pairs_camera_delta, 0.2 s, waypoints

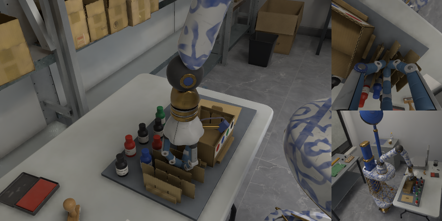R 43 129 709, 2 81 58, -51 51 -70, 2, tips 0 -10 145, 7 5 144, -7 5 144. Base. Camera 1147, -3 -81 -59

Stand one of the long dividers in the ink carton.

position x=+0 y=+0 z=+0 grip=-2 thumb thumb_x=+0 thumb_y=+11 thumb_z=-7 index index_x=-12 index_y=-8 index_z=-9 middle middle_x=+12 middle_y=-7 middle_z=-9 | base forward=+0 left=+0 turn_left=+0.0
